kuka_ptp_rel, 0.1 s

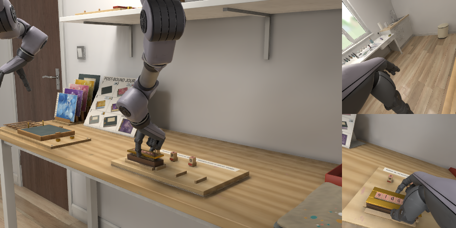R joints -30 5 88 139 38 -73, 221 -278 64, 27 14 -95, 37 -93 -3, 24, tips 14 19 124, 23 71 125, 5 45 62, -12 43 56, -28 40 50. L joints 28 -11 64 134 87 -82, 578 177 257, 16 -2 -99, -1 -100 2, 96, tips 15 12 123, 26 -105 124, 5 -106 125, -16 -106 122, -40 -102 103. Torso joints 766. Camera -960 -29 406, 95 -27 -17, -27 -96 0

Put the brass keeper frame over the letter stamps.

R: PTP_REL {A1 0.28, A2 -0.09, A3 -0.60, A4 -0.34, A5 -0.25, A6 0.32}
R: GRIP(8.7)
R: SET_thumb({thumb_x 1.5, thumb_y 0.3, thumb_z 0.7})
